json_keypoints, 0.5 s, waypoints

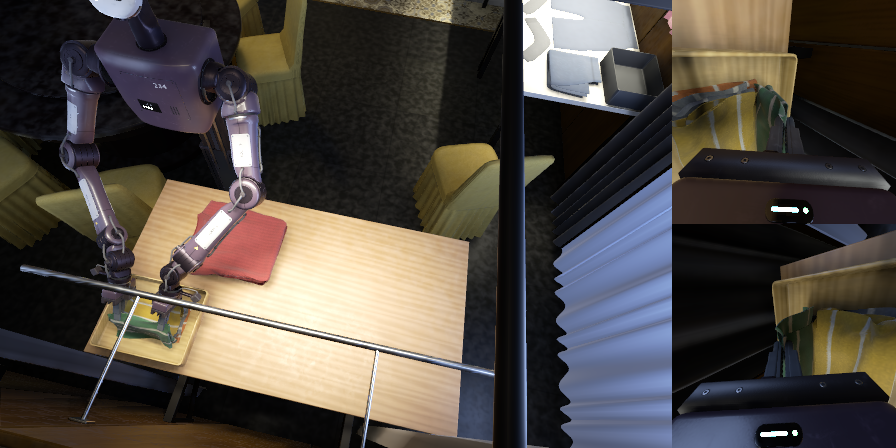R 680 -86 924, 71 -2 -70, -70 0 -71, 3. L 682 67 924, 70 -16 -69, 70 -1 71, 4. Base. Camera 856 637 2265, -45 -5 -89, -20 98 4
{"right": {"points": [594.1, -83.8, 1007.9, 688.0, -86.1, 932.4, 671.6, -86.1, 915.6]}, "left": {"points": [597.1, 85.5, 1006.8, 689.8, 66.6, 932.1, 673.3, 66.7, 915.3]}, "base": [0.0, 0.0, 0.000]}

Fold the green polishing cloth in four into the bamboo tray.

{"right": {"points": [569.6, -82.9, 999.2, 652.2, -86.0, 911.3, 632.7, -85.9, 896.4]}, "left": {"points": [571.9, 82.4, 998.7, 654.3, 66.3, 912.0, 634.3, 66.5, 896.7]}}
